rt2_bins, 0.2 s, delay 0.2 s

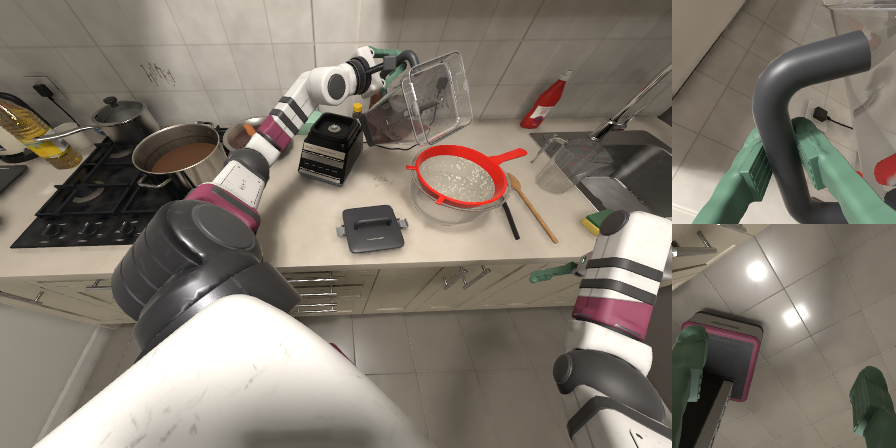R 565 -210 90, 0 0 -100, 0 -100 0, 100. L 662 367 365, 99 -14 -2, -11 -70 -71, 10. Camera 107 51 582, 42 39 -82, 68 -73 0

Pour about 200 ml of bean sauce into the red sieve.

0 128 128 128 128 128 128 0 141 118 133 146 126 130 252
